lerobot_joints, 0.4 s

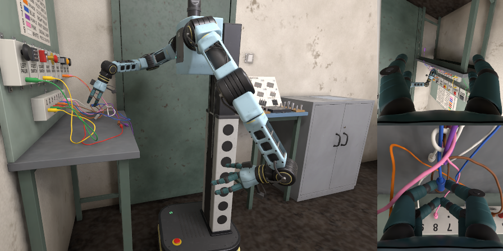R joints 60 54 -74 99 54 -61 -50, 572 -242 925, 46 7 -88, -14 99 0, 8, tips 19 -10 129, 19 14 130, -19 5 128, -19 -5 128. L joints -13 50 -118 43 67 98 -97, 3 365 724, 64 -67 -39, 68 72 -12, 112, tips 19 66 131, 19 -66 131, -19 -66 131, -19 66 131. Torso joints 760. Base. Camera 290 1053 1101, -20 -95 -24, -98 20 2
{"right_j1.pos": 59.6, "right_j2.pos": 54.4, "right_j3.pos": -74.0, "right_j4.pos": 98.7, "right_j5.pos": 53.9, "right_j6.pos": -61.3, "right_j7.pos": -49.5, "right_grip.pos": 7, "right_thumb_x.pos": 18.6, "right_thumb_y.pos": -10.5, "right_thumb_z.pos": 129.0, "right_index_x.pos": 18.6, "right_index_y.pos": 13.7, "right_index_z.pos": 129.8, "right_middle_x.pos": -18.6, "right_middle_y.pos": 4.8, "right_middle_z.pos": 128.2, "right_ring_x.pos": -18.6, "right_ring_y.pos": -4.8, "right_ring_z.pos": 127.9, "left_j1.pos": -13.5, "left_j2.pos": 50.2, "left_j3.pos": -117.9, "left_j4.pos": 42.7, "left_j5.pos": 66.6, "left_j6.pos": 97.6, "left_j7.pos": -97.2, "left_grip.pos": 100, "left_thumb_x.pos": 18.6, "left_thumb_y.pos": 66.0, "left_thumb_z.pos": 131.1, "left_index_x.pos": 18.6, "left_index_y.pos": -66.1, "left_index_z.pos": 131.0, "left_middle_x.pos": -18.6, "left_middle_y.pos": -66.1, "left_middle_z.pos": 131.0, "left_ring_x.pos": -18.6, "left_ring_y.pos": 66.1, "left_ring_z.pos": 131.1, "t1.pos": 760.4, "forward.pos": 0.0, "left.pos": 0.0, "turn_left.pos": 0.0}

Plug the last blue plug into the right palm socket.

{"right_j1.pos": 66.6, "right_j2.pos": 42.9, "right_j3.pos": -75.6, "right_j4.pos": 80.3, "right_j5.pos": 69.5, "right_j6.pos": -77.9, "right_j7.pos": -61.3, "right_grip.pos": 0, "right_thumb_x.pos": 18.6, "right_thumb_y.pos": 12.3, "right_thumb_z.pos": 116.1, "right_index_x.pos": 18.6, "right_index_y.pos": -21.5, "right_index_z.pos": 106.5, "right_middle_x.pos": -18.6, "right_middle_y.pos": -24.4, "right_middle_z.pos": 106.1, "right_ring_x.pos": -18.6, "right_ring_y.pos": 24.0, "right_ring_z.pos": 106.9, "left_j1.pos": -13.6, "left_j2.pos": 50.0, "left_j3.pos": -117.8, "left_j4.pos": 42.5, "left_j5.pos": 66.6, "left_j6.pos": 97.6, "left_j7.pos": -97.1, "left_grip.pos": 100, "left_thumb_x.pos": 18.6, "left_thumb_y.pos": 66.1, "left_thumb_z.pos": 131.0, "left_index_x.pos": 18.6, "left_index_y.pos": -66.1, "left_index_z.pos": 131.0, "left_middle_x.pos": -18.6, "left_middle_y.pos": -66.1, "left_middle_z.pos": 131.0, "left_ring_x.pos": -18.6, "left_ring_y.pos": 66.1, "left_ring_z.pos": 131.0, "t1.pos": 760.9, "forward.pos": 0.0, "left.pos": 0.0, "turn_left.pos": 0.0}
